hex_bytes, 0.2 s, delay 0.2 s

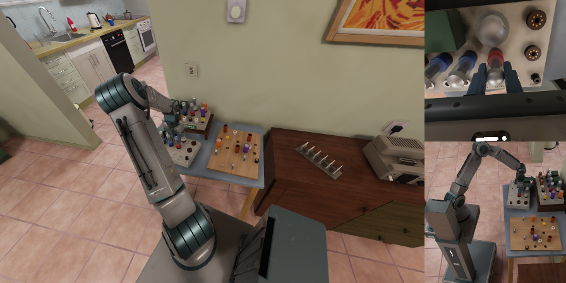R -209 653 626, -1 100 0, 94 1 -35, 26. Base. Head -67 47. Camera 771, 0 73 68, 100 0 0

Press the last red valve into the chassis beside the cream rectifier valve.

800800800800800800FFF800800800800800
